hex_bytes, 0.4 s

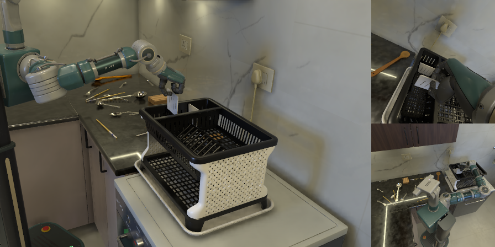R -27 441 1226, 3 99 17, 93 -9 35, 0, tips 18 37 106, 21 51 107, 6 44 65, -11 42 58, -22 41 52. Base. Camera 761, 2 41 91, 100 -4 0

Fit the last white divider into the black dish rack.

80180485A8017E77FEFEF800800800800800800800800800800800800800800800800800800
